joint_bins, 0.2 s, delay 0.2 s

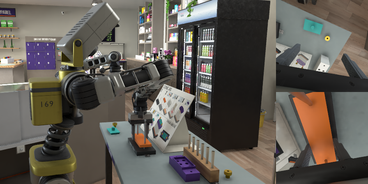R joints 104 -2 -118 92 -75 61 6, 371 60 47, -1 0 -100, -99 16 1, 55. L joints 105 82 -86 114 100 -107 33, 350 379 221, 0 0 -100, 0 100 0, 110. Torso joints 423. Base. Camera -147 -1109 479, 39 91 -16, 92 -40 1

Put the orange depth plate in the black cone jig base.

128 128 128 128 128 128 128 105 128 128 128 128 128 128 128 255 128 128 128 128
